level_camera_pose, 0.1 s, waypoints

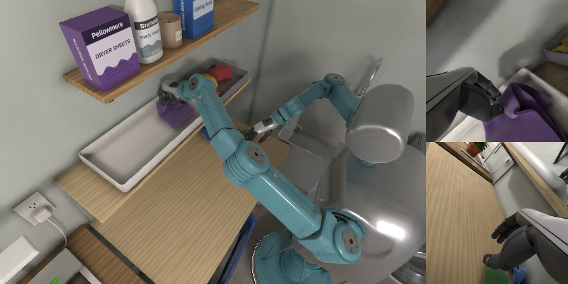R 215 774 694, -17 98 5, -96 -16 -24, 35, tips 15 22 124, 21 72 126, 4 72 126. L -152 567 700, -29 94 19, 78 35 -53, 2, tips 10 -40 123, 20 -56 125, 4 -59 126. Base. Camera 1787, 2 75 66, 100 -3 0
R554694424483598505404484476035t500500500i500500500m500500500 L462642425471594519578535447002t500500500i500500500m500500500 B500500500

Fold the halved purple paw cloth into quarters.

R554694423 L465635423458586528572550452000t508478491i500515494m501511495
